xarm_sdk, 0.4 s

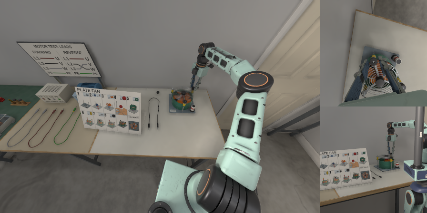R 677 100 152, 0 1 -100, -70 -71 0, 34. Base. Camera -9 158 710, 59 19 -79, 30 -95 0
arm.set_servo_cartesian([677.2, 100.4, 151.8, -179.9, 0.4, -44.4])
arm.set_gripper_position(212)
base.move(0.0, 0.0, 0.0)

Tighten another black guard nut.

arm.set_servo_cartesian([678.0, 101.0, 151.9, -179.9, 0.4, -39.0])
arm.set_gripper_position(132)
base.move(0.1, 0.1, 0.0)
